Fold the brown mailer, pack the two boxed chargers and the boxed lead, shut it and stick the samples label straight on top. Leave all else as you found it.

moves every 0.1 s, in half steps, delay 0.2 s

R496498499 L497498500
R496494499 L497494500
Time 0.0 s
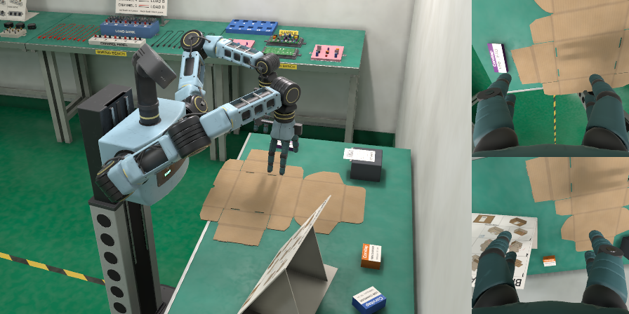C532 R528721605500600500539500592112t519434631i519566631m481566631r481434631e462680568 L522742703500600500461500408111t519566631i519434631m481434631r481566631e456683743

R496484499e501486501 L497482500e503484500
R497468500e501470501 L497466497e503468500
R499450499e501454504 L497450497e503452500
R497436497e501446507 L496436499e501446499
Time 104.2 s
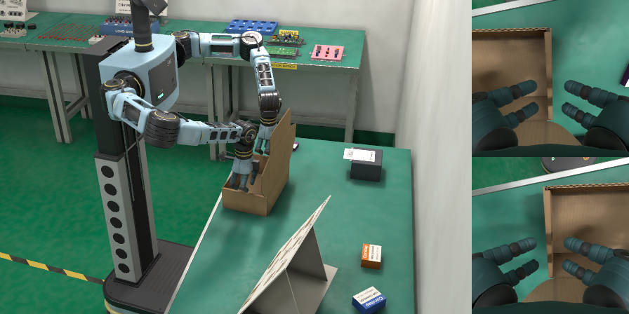C532 R499772640499600498540502591032t519476609i519524609m481525609r481476610e440692601 L523772696500600502541498591033t519525610i519475609m481475610r481524610e508693766

hold
hold
hold
hold
R494500500
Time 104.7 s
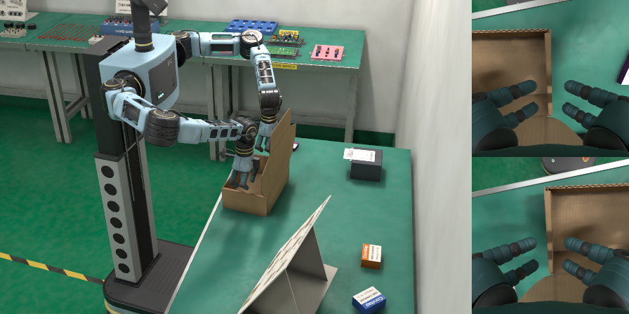C532 R499771640499600498540502591033t519476609i519525609m481525609r481475610e439690600 L523771696500600502541498591033t519525610i519475610m481475610r481525610e508692767

R493500501 L497502500
hold
hold
hold
hold
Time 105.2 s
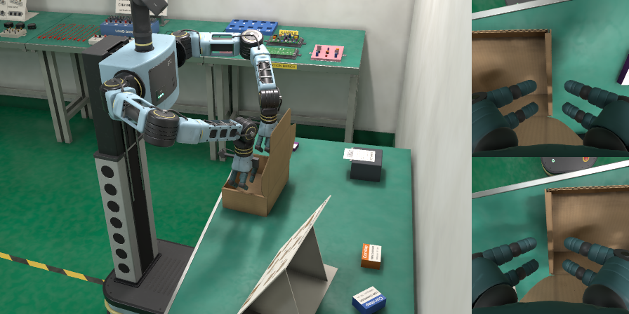C532 R498771640499600498540502591033t519476609i519525609m481525609r481475610e439690600 L523771696500600502541498591033t519525610i519475610m481475610r481525610e508692767

Lt500502502i500498502m500498502r500502502
Lt500511512i500489512m500489512r500511512
Lt500524519i500474520m500474520r500526520
Lt500532518i500465519m500465519r500535519
Lt500529510i500470511m500470511r500530511
Li500483504m500483504r500517504
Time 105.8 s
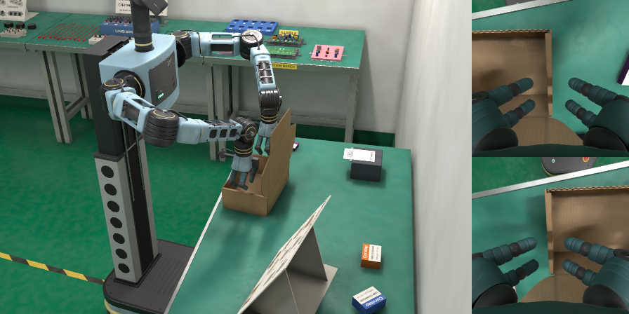C532 R498771640499600498540502591033t519476609i519525609m481525609r481475610e439690600 L523771696500600502541498591055t519536622i519465620m481465620r481535620e508692767

Lt500508500i500491500m500491500r500509500
hold
hold
Rt500498503i500502503m500502503r500498503
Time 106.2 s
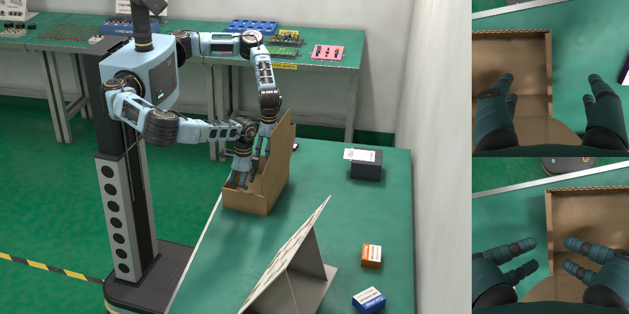C532 R498771640499600498540502591033t519476609i519525609m481525609r481475610e439690600 L523771696500600502541498591111t519566631i519435631m481435632r481565632e508692767

Rt500489512i500511512m500511512r500489512
Rt500476520i500526520m500526520r500474520
Rt500468518i500535518m500535518r500465518
Rt500470510i500530511m500530511r500470511
Ri500517504m500517504r500483504
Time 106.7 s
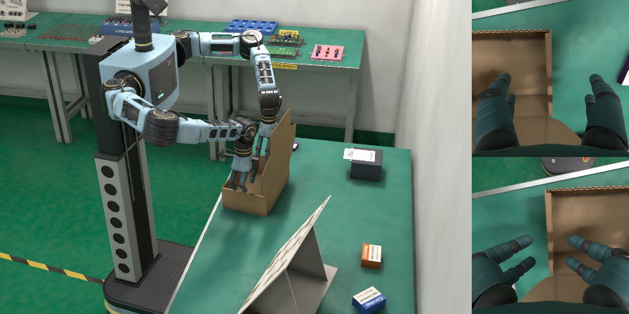C532 R498771640499600498540502591054t519464622i519535621m481535621r481465621e439690600 L523771696500600502541498591111t519566631i519434631m481433631r481567631e508692767

Ri500509500m500509500r500491500
hold
hold
L509476540499500499500t500488500i500512500m500512500r500488500
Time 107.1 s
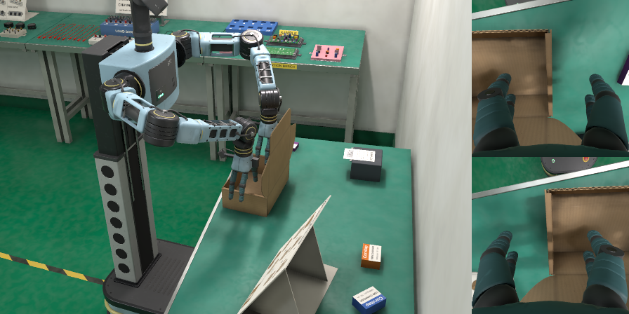C532 R498771640499600498540502591112t519434632i519565631m481565631r481435631e439690600 L523771696500600502541498591111t519566631i519434631m481433631r481567631e508692767

Rt500500499 L519456578497502497500
L531456617496502496500t500490500i500511500m500511500r500489500
L535472641497502494500t500490499i500510499m500510499r500490499e470480628
L541488652497502494500t500490500i500511500m500511500r500489500e459488631
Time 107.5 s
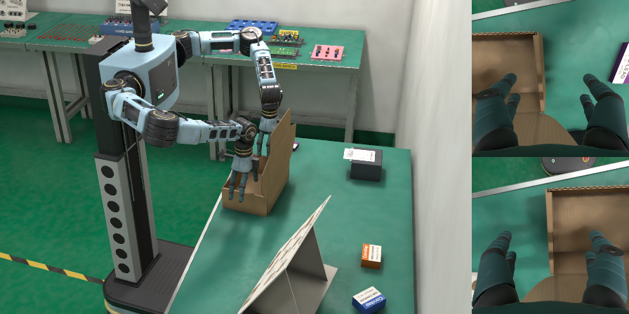C532 R498771639499600498540502591112t519434632i519566631m481566631r481434631e439690600 L524768701501600501541498591099t519557632i519442632m481442632r481558632e508690772

L541496655499502496500t500490500i500511500m500511500r500489500
L541500655499502496500t500498500i500501500m500501500r500499500
L540508654499502496500t500496500i500506500m500506500r500494500
L535532641497502494500t500496500i500504500m500504500r500496500
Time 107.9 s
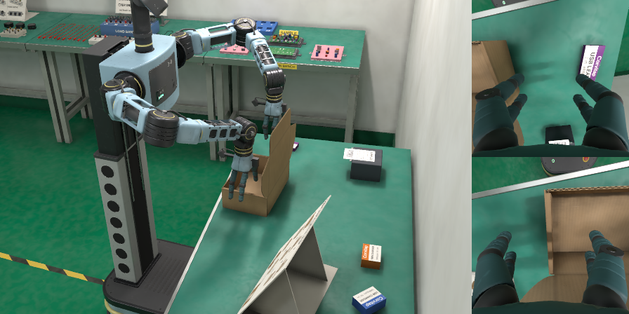C532 R498771640499600498540502591112t519434631i519566631m481566631r481434631e439691600 L532764727504600499542500591073t519545632i519455631m481455631r481545631e502688793

L530556618m500504500r500496500
L518552579499502496500t500501500i500500499m500499500r500501500
L509532540t500496500i500506500m500506500r500494500
Lt500498500i500502500m500503500r500497500
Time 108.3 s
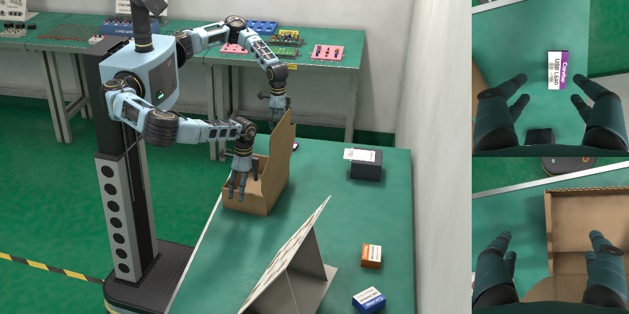C532 R498771640499600498540502591112t519434631i519566631m481566631r481434631e439691600 L538770749506600496543501590066t519541631i519458631m481458631r481542631e492691809

Lt500496500i500506500m500505500r500495500
L497500500t500500499i500499500m500500499r500500499
Li500499500
Lt500501500m500499500r500501500
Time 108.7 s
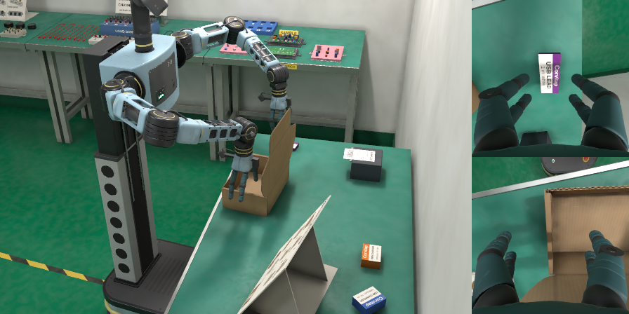C532 R498771640499600498540502591112t519434631i519566631m481566631r481434631e439691600 L539773752507600496544500590061t519539632i519461631m481461632r481539632e491692811

hold
hold
L497498497
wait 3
L508528494503500506500e524502473
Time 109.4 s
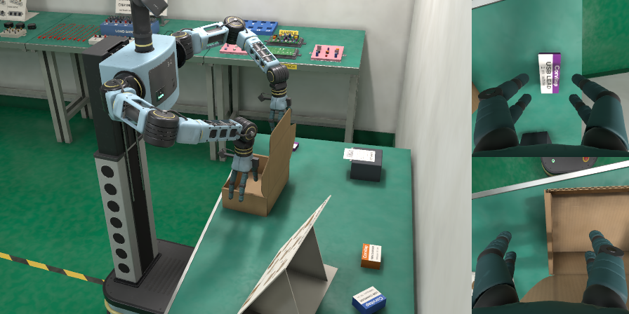C532 R498771640499600498540502591112t519434631i519566631m481566631r481434631e439691600 L539773752507600496544500590062t519539631i519461631m481461631r481540631e491692811

L518558490506498511500e539508451
L524582487507498513500
L522590486507498510500
L513582490
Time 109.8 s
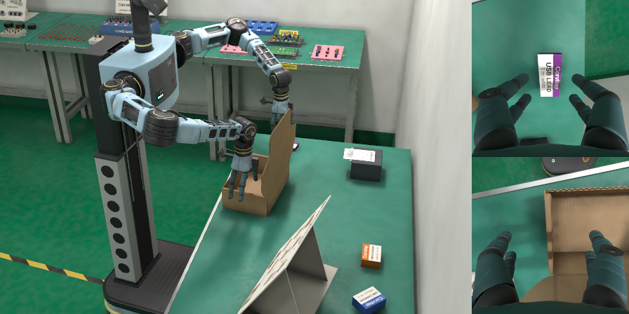C532 R498771640499600498540502591112t519434631i519566631m481566631r481434631e439691600 L540777751505600497544500590062t519539631i519460631m481461631r481540631e493693808

L506568494501500501500
L499542499
hold
hold
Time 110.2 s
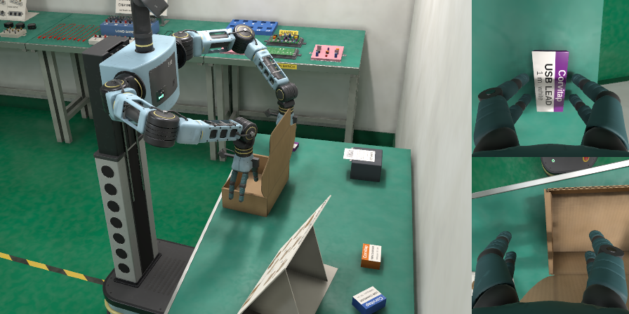C532 R499771640499600498540502591112t519434631i519566631m481566631r481434631e439691600 L543791749499600501543500590062t519539631i519460631m481461631r481539631e499698800

Lt500494500i500506500m500506500r500494500
Lt500497500i500505500m500505500r500495500
Lt500486498i500521497m500521497r500479497
Lt500495500i500505500m500505500r500495500
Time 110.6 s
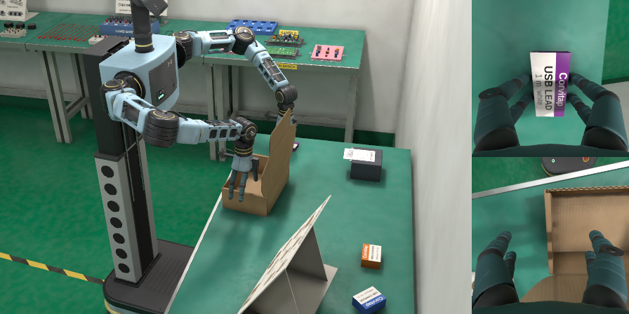C532 R498771640499600498540502591112t519434631i519566631m481566631r481434631e439691600 L543793749500600500543500590058t519537631i519463631m481463631r481537631e499699799

Lt500495500i500504500m500504500r500499500
Lt500491499i500515497m500515497r500484497
Lt500479494i500533488m500533488r500466488
Lt500470489i500544479m500544479r500455479
Lt500474491i500539483m500539482r500460482
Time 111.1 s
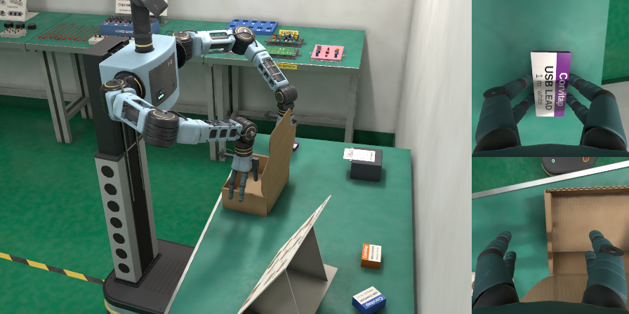C532 R498771640499600498540502591112t519434631i519566631m481566631r481434631e439691600 L543793749500600500543500590045t519531631i519469631m481469631r481531631e499699799

Lt500479493i500534486m500534486r500466486
Lt500482495i500530489m500530489r500470489
Lt500484496i500527491m500527491r500474491
Lt500486496i500525492m500525492r500475492
Lt500486497i500524493m500524493r500476493
Lt500486497i500523493r500477493
R487488493500516500500t500513500i500488500m500488500r500512500 L499470501i500525492m500525492r500475492
R472466483499546501500 L499418501t500485496m500526492
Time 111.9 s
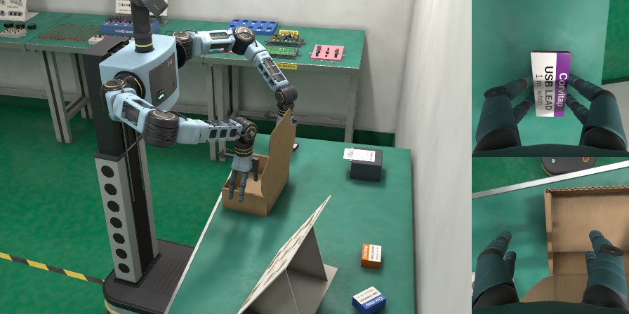C532 R498771640499600498540502591112t519434631i519566631m481566631r481434631e439691600 L543793749500600500543500590043t519530630i519471631m481470631r481530631e499699799

R453458471497574503500t500511500i500489500m500488500r500511500 L496374490t500486497i500523493m500523493r500477493e488452527
R436464460496596504500i500496500m500496500r500503500 L487350473t500487497i500522494m500522494r500478494e488448521
R427478454496606504500 L473368442t500488497i500521494m500521494r500479494e504454493
R423490450496610507500t500505501i500494501m500494501r500506501 L458408400501498501500t500488498i500520495e522468463
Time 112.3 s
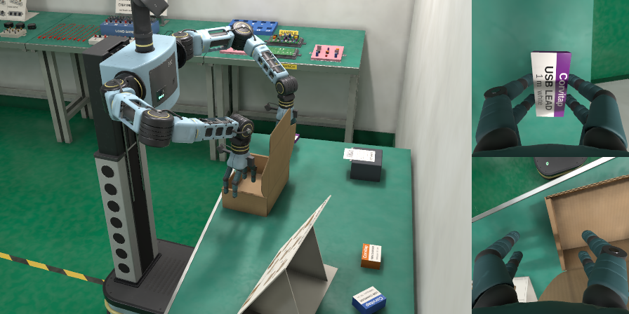C532 R494767637498600498563503578091t519447631i519554631m481554631r481446631e435689598 L543780749500600500543500590043t519530630i519471631m481470631r481530631e498695802

R424494448496612507500t500501500i500498500m500498500r500502500 L446450369m500520495r500480495e540482427
R424496448496612507500t500504500i500495500m500495500r500505500 L439478351i500521494m500521494r500479494e547490406
R424498446496612507500t500498499i500501499m500501499r500499499 L436494345500496500500e546496393
R429496441494612506500r500499499 L433500342e540500385
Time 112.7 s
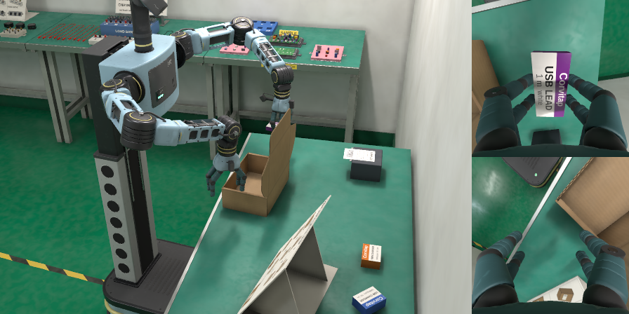C532 R482764629493600498596507526085t519450631i519551632m481551632r481449632e424688592 L537766733500600501542499591043t519530631i519471631m481470631r481530631e500689799

R436496434494612506500t500497500 L432502344e534504371
R446496430494610506500 L433502342499498501500i500520495m500520495r500480495e524506367
R458498423497610506500 L433502342499496501500e514512360
R469498417497610506500 L433502342e501512359
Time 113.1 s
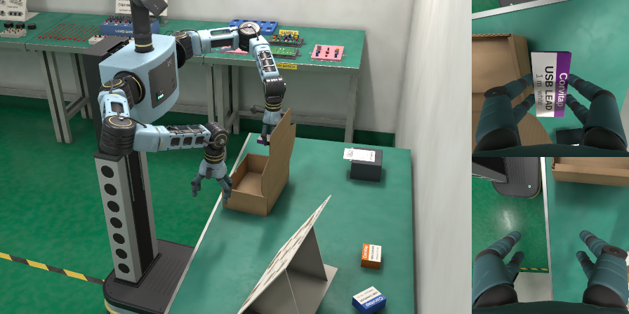C532 R471764619490600501593509464087t519448631i519552631m481552631r481448631e411688587 L526766707500600501541499591043t519530631i519471631m481470631r481530631e507688780

R479498413494612506500 L433502342e490518356
R485496412494612506500 L433504342497498500500t500488498e476518353
R489496411494610506500 L443502369
R491496412494610506500 L462500418496498499500
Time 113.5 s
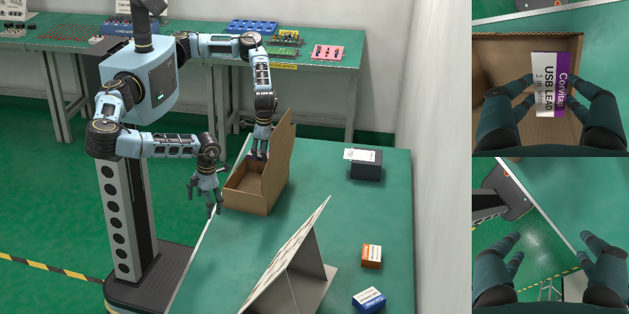C532 R466764605490599506553511416088t519448631i519552631m481552631r481448631e400690586 L516767681499600502539499592043t519530631i519471631m481470631r481530631e508690757

R491496412494610506500
R492496414493610504500
R492496414493610504500 Lt500489498i500519495m500519495r500481495
R492496414493612504500
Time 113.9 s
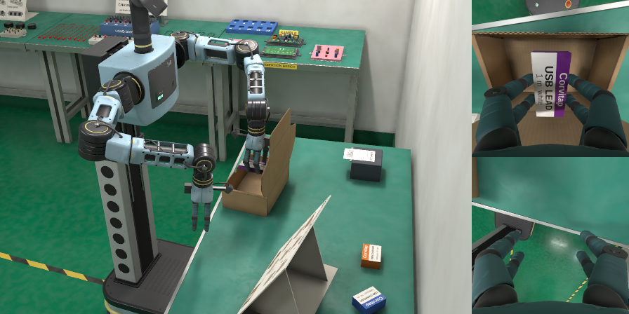C532 R465764590491599510493510401088t519448631i519552631m481552631r481448631e395691586 L510767667500600501538499592043t519530631i519471631m481470631r481530631e504692742

R491498410494612506500e499498501
R491496410494612506500e503496500
R491496412494610506500e507496501
R492496414493610504500e513498501
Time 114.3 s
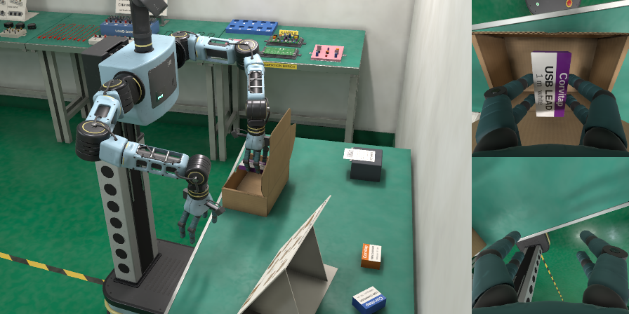C532 R464763576495599512435506425088t519448631i519552631m481552631r481448631e393691586 L510767667500600500538500592043t519530631i519471631m481470631r481530631e504692742

R492496414493610504500e517500500
R492496414493610504500e523498500
R492496428493592504500
R495496456494558503500
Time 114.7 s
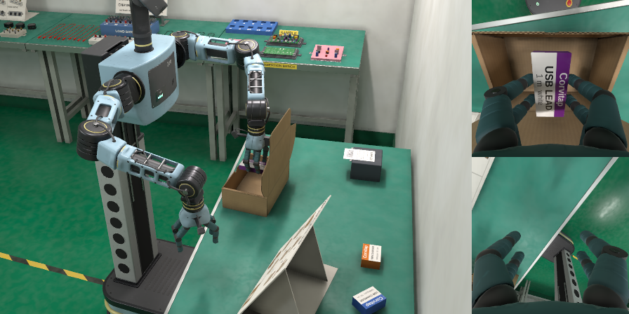C532 R463763561499599511403502478088t519448631i519552631m481552631r481448631e394691586 L510767667500600500538500592043t519530631i519471631m481470631r481530631e504692742

hold
hold
hold
R499498501500500500500
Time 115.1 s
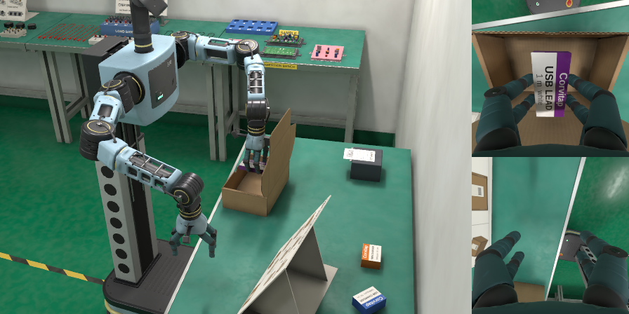C532 R462763553501600509401500511088t519448631i519552631m481552631r481448631e396690586 L510767667500600500538500592043t519530631i519471631m481470631r481530631e504692742

hold
hold
hold
hold
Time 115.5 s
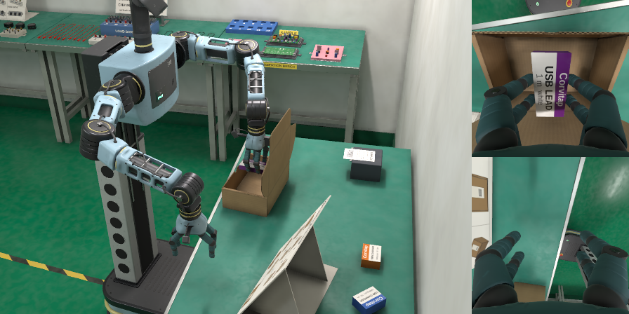C532 R462763553501600509401500511088t519448631i519552631m481552631r481448631e397690586 L510767667500600500538500592043t519530631i519471631m481470631r481530631e504692742

hold
R499496504
R500496506 L500498506
hold
R499496504
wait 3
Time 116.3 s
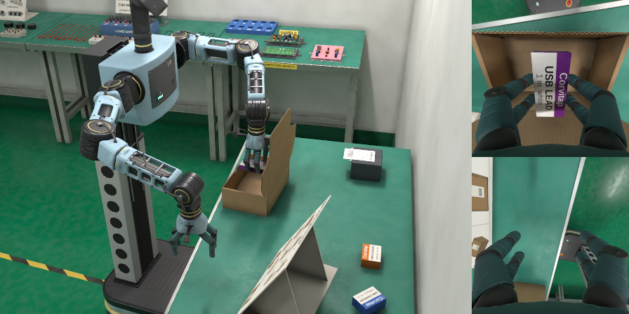C532 R462763553501600509401500511088t519448631i519552631m481552631r481448631e397690586 L510767668500600500538500592043t519530631i519471631m481470631r481530631e505692742

L500538503
L500576503
L500606503
L500612503
L499602504
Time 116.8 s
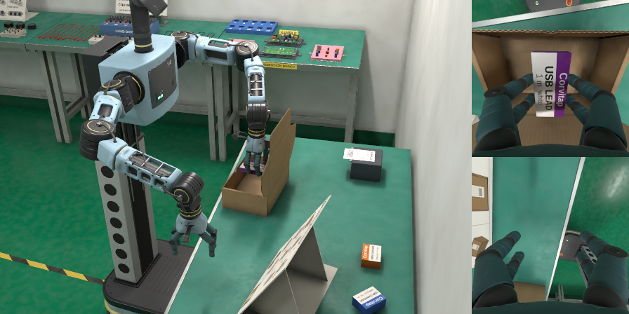C532 R462763553501600509401500511088t519448631i519552631m481552631r481448631e396690586 L511772668500600500538500592043t519530631i519471631m481470631r481530631e504695741

L499584504t500491499i500514497m500515497r500485497e484544479
L497552503t500497499i500505499m500505499r500495499
L497526503t500501500i500499500m500499500r500501500
Lt500503500i500497500m500497500r500503500
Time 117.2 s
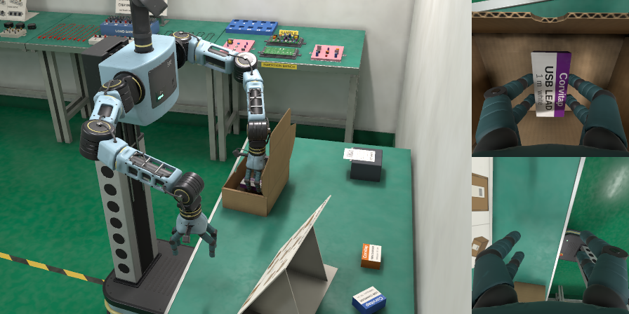C532 R462763553501600509401500511088t519448631i519552631m481552631r481448631e396690586 L511789668499600500538500592043t519531631i519470631m481470631r481530631e502704738

Lt500505500i500495500m500495500r500505500
Lt500505500i500494500m500494500r500505500
Lt500503500i500496500m500496500
Lr500502500
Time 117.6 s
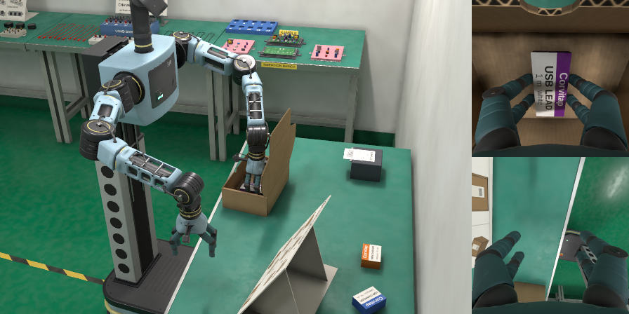C532 R462763553501600509401500511088t519448631i519552631m481552631r481448631e396690586 L511792668500600500538500592050t519534631i519467631m481467631r481533631e501706737

hold
hold
R473456488 L500444503
R447416471 L500392506t500506500i500494500m500494500r500506500
R426382458 L505354524500496500500t500515500i500484500m500484500r500515500
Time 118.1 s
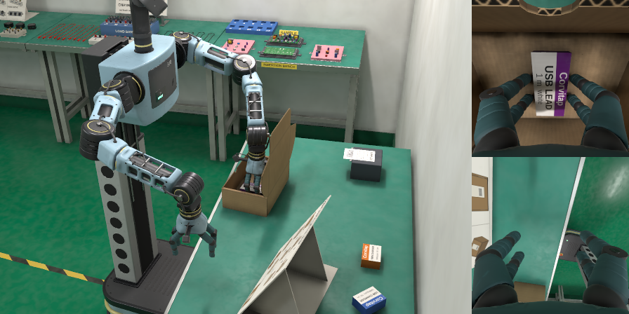C532 R462763553501600509401500511088t519448631i519552631m481552631r481448631e396690586 L511792668500600500538500592056t519537631i519464631m481463631r481537631e501706737

R416372454 L510354549501490499500e529416562
R415370453e473492502 L526388590501480499500e528428592
R415370453e479486504 L540428625500472497500e524444619
R417368453 L548464651500468497500r500502500e516462638
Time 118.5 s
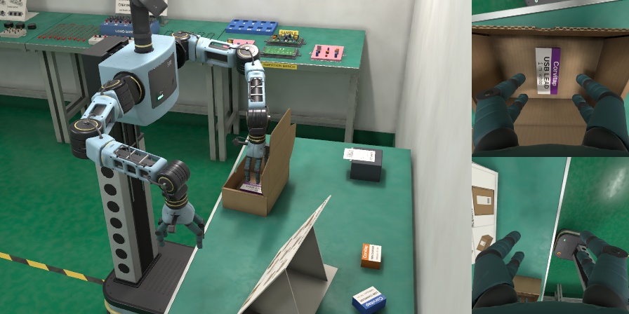C532 R453747547502600509401501511088t519448631i519552631m481552631r481448631e389689587 L512773671501600500536500593080t519549631i519452631m481452631r481547631e505695744

R422374457 L551482662501464496500t500501500
R442410471 L551490668501464496500
R464450485 L548492668501464496500
R484480496 L548494668501464496500
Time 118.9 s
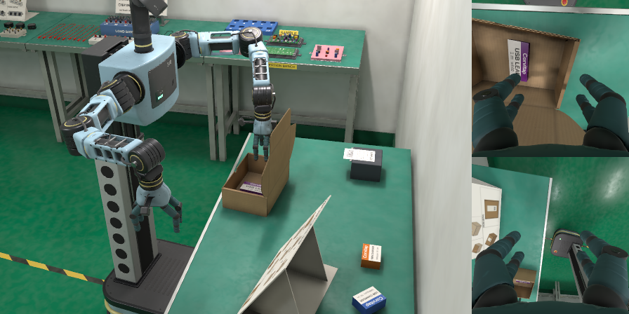C532 R440726539502600509401501511088t519448631i519552631m481552631r481448631e385687587 L519764692503600499520500598087t519552631i519448631m481448631r481552631e508687766

L551496668501464496500e458498629
L551496668501462496500e448496622
L548494659501464496500
L532496616500474497500
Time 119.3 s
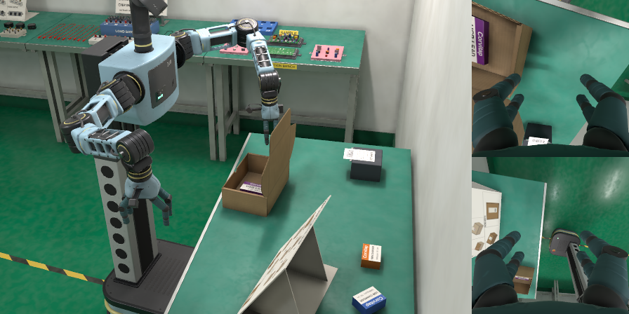C532 R435720536501600509401500511088t519448631i519552631m481552631r481448631e386686587 L528763719506600500500500600088t519552631i519448631m481448631r481552631e504686790

L516498566501486499500
hold
hold
hold
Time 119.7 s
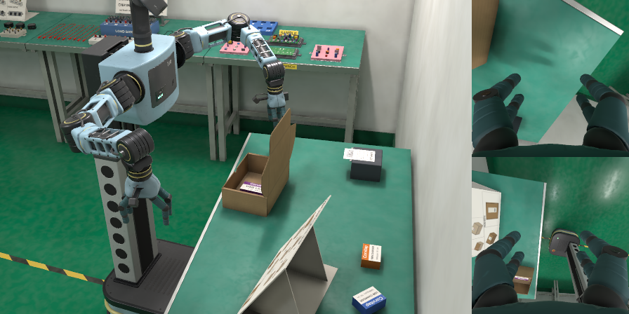C532 R435720537501600509401500511088t519448631i519552631m481552631r481448631e386686587 L534762739508600500485501599088t519552631i519448631m481448631r481552631e496687804

hold
B502498503
B507492511
B514484523
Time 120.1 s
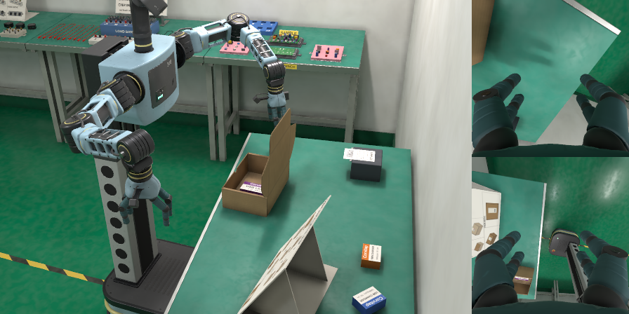C532 R435720536501600509401500511088t519448631i519552631m481552631r481448631e386686587 L534762740508600502484500599088t519552631i519448631m481448631r481552631e496687805

B522476535
B529469546
B535463555
B539458563
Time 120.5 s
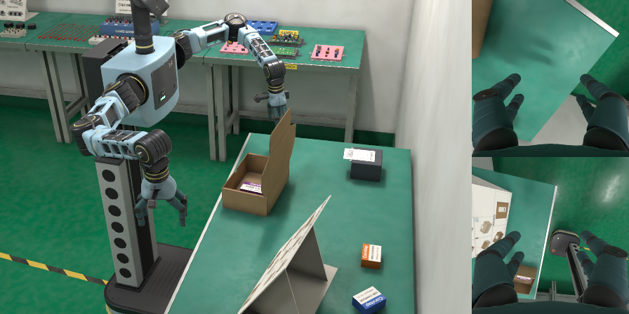C532 R446719534501600509400500506088t519448631i519552631m481552631r481448631e398685579 L535762741508600502479500598088t519552631i519448631m481448631r481552631e493687802

B543455569
B546453572
B547453573
B546454571
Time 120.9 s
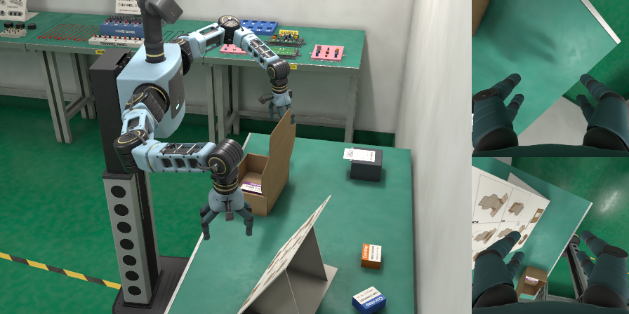C532 R487720522499600509401500489088t519448631i519552631m481552631r481448631e433685558 L538762742508600503463500593088t519552631i519448631m481448631r481552631e486687796

B543455568
B539458563
B535463556
B529470546
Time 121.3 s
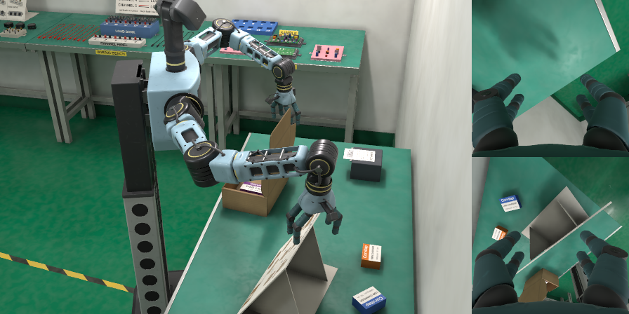C532 R546720519496600509406500465088t519448631i519552631m481552631r481448631e479686543 L543763745506600505441500581088t519552631i519448631m481448631r481552631e479687786

B522476536
B515484524
B507492512
hold
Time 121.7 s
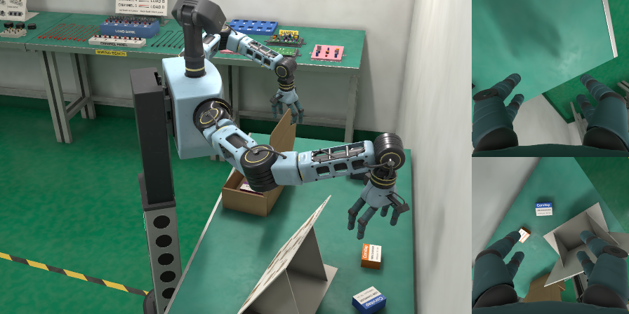C532 R581720525495600508412500452088t519448631i519552631m481552631r481448631e510686538 L545763748506600506430500572088t519552631i519448631m481448631r481552631e475687779

hold
hold
hold
hold
